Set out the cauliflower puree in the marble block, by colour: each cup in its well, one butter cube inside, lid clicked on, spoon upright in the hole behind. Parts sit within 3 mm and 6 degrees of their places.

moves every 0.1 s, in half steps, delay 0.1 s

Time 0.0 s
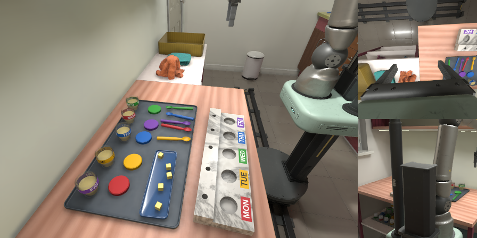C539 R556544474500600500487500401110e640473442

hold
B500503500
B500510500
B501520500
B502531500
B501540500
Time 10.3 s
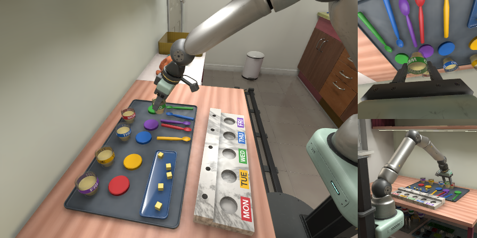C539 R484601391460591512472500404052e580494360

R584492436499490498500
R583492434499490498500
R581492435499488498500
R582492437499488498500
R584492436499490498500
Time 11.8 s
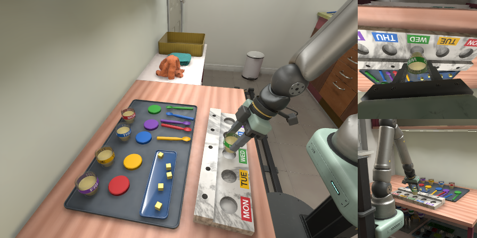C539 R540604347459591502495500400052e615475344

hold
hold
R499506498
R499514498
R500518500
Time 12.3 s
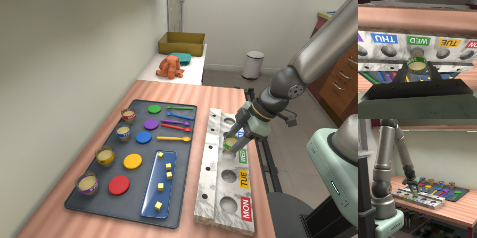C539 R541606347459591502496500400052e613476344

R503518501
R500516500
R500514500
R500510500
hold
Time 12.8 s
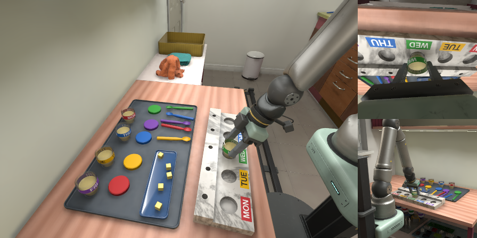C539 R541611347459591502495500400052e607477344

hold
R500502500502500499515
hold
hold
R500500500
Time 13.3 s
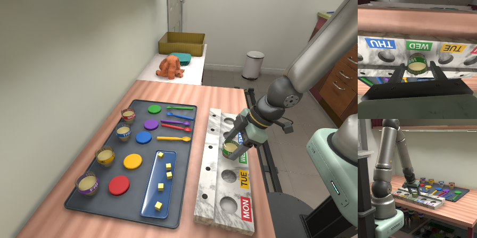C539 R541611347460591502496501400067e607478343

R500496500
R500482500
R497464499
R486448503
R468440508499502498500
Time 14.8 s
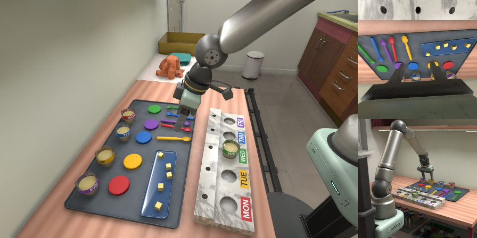C539 R496591358468595505487500401067e590486347

R402504524500506496500
R402506524500506496500
R402508524500506496500
R402514524500506496500
R411524520
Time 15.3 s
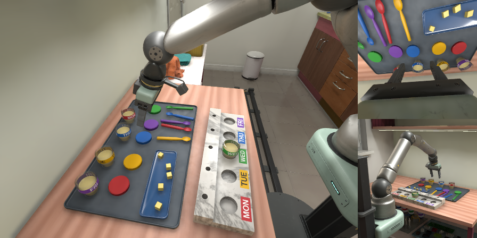C539 R469593365473596505481500402067e568504350

R425532517500502500500
R452532512
R476530506
R492516502
hold
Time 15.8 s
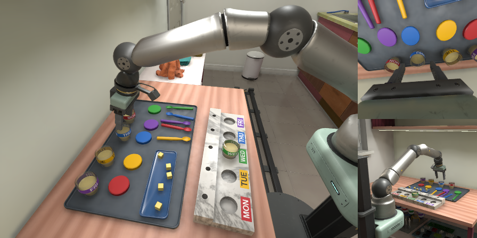C539 R453602369475597506479500402067e555526353

hold
hold
R496512500
R489526501
R488536502
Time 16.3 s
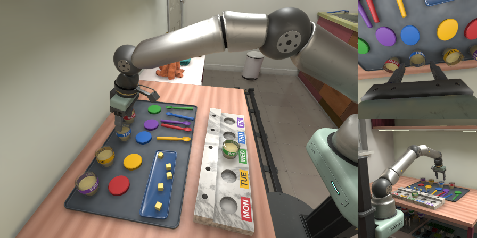C539 R452604369475597506479500402067e553528353

R490538503
R492534502
R494528501
R494516501
R496510502
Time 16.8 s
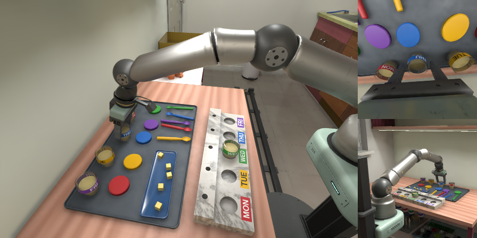C539 R449612369475597506479500402067e551534353

R500506500
hold
hold
R500500500500500500481
hold
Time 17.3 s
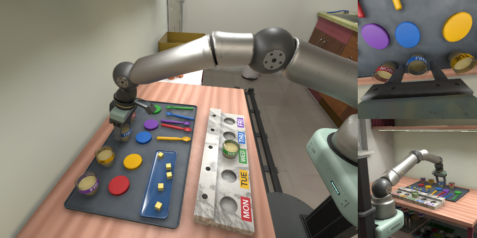C539 R449614369475597506479500402066e551535354

hold
hold
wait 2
R502482499
R507464501
R530454500
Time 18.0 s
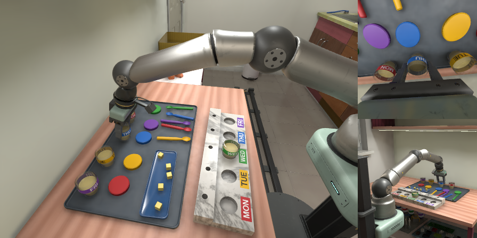C539 R449611369475597506479500402052e551534354

R556458500
R580464498
R597474499
R604482500
R607488498
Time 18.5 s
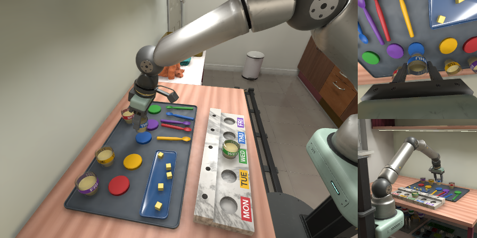C539 R469602369474596506479500402052e563511352

R606490496
R606490499
R604490500
R606492499
R606492499
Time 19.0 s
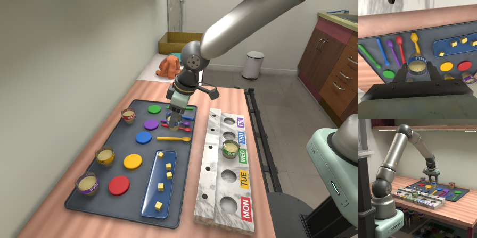C539 R501599369474596506479500402052e587488351

R606490499
R605490497
R603492498
R604498500
R601504499
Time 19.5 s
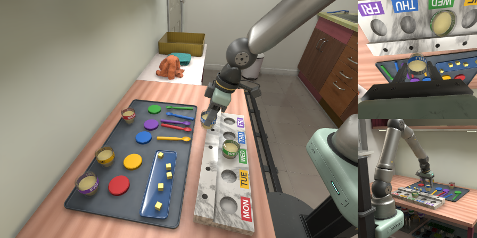C539 R527597368474596506479500402052e604479350

R587514497
R565526500
R538532500
R516530501
R504518500
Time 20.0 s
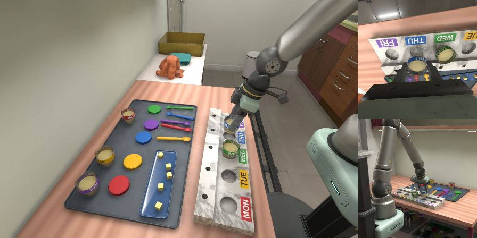C539 R545604368475597506479500402052e614476350

hold
hold
hold
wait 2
R500506500
R500514500
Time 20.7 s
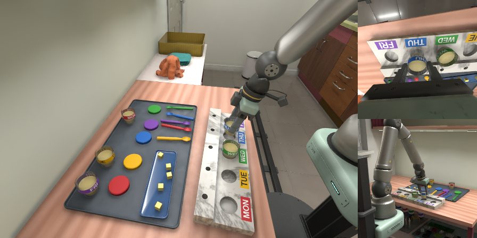C539 R546605368475597506479500402052e613476350

R500520500
R500520500
R500516500
R500514500
R500510500
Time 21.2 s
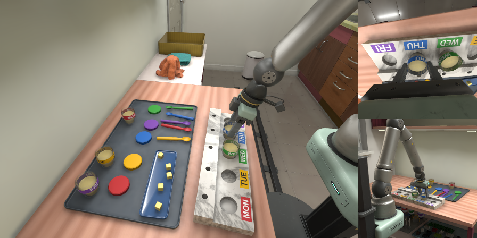C539 R546610368475597506479500402052e608477351

R500504500
hold
R500500500
hold
hold
R500502500500500500514
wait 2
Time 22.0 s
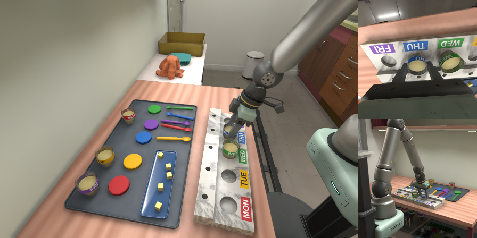C539 R546611368475597506479500402066e607478352

hold
R500490500
R500470500
R490450503
R472438508
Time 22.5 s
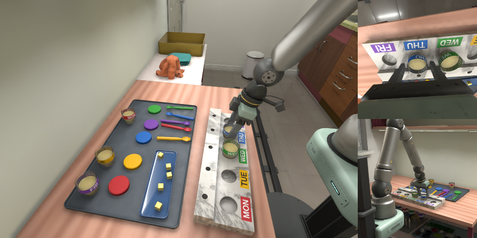C539 R546608368475597506479500402066e610477351

R450438513
R427444520501500502500
R409458525
R401472527500500504500
R398482529
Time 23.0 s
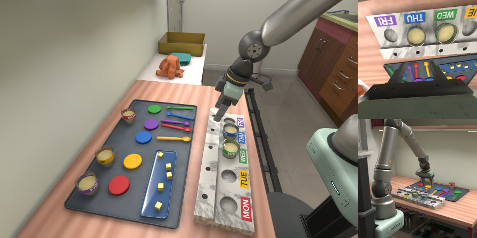C539 R530593372474596506479501402066e610477350

R398486529502500504500
R395492528502500504500
R395494528500500504500
R395498528500500504500
R397500527500500504500
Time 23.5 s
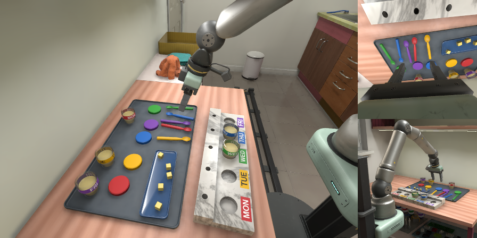C539 R501589380471596507479500402066e592486355

R397502527500500504500
R395504528
R397510527502500504500
R398518529503500505500
R406528527501500506500
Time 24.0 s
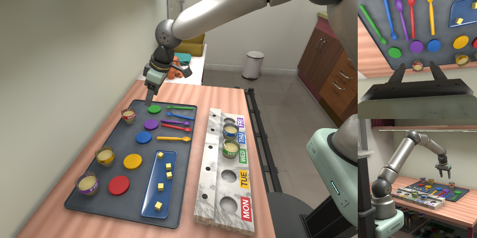C539 R472591388469595507479500402066e571503361

R416542521
R439546516
R464540510
R484524504
R494510501
